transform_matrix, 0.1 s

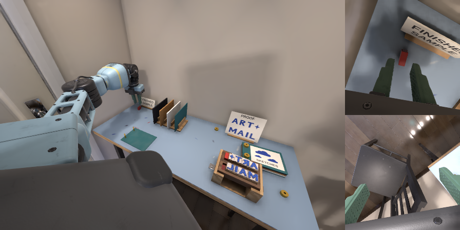R 388 -190 324, 0 0 -100, 0 100 0, 110. L 366 803 61, 8 6 -100, 66 -75 0, 26. Base. Head 57 35. Camera 173 74 453, 44 69 -57, 84 -54 0
right matrix: -1.000 0.001 0.000 0.388 0.001 1.000 0.002 -0.190 0.000 0.002 -1.000 0.324; gripper: 0.110
left matrix: 0.746 0.662 0.075 0.366 0.659 -0.750 0.064 0.803 0.099 0.002 -0.995 0.061; gripper: 0.026
base: 0.000 0.000 0.000
head: 1.002 0.608

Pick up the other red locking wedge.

left matrix: 0.848 0.529 0.010 0.353 0.529 -0.848 0.007 0.802 0.012 -0.001 -1.000 0.060; gripper: 0.029
head: 1.000 0.608
